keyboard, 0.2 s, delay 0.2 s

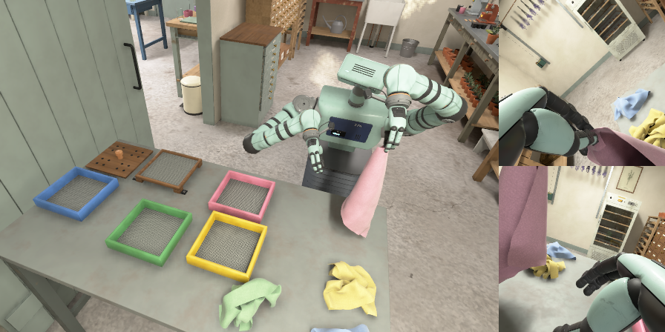R 300 680 840, 39 81 -43, -41 -27 -87, 50, tips 13 8 105, 18 71 106, 3 71 105. L 413 462 672, -3 98 -20, 11 21 97, 0, tips 16 -39 104, 17 -48 105, 4 -33 102. Base. Camera 858, 3 63 77, 100 -4 0

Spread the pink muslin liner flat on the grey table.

R> a7 f3 w5 q4 j3 L> a12 f1 w1 k1 e6
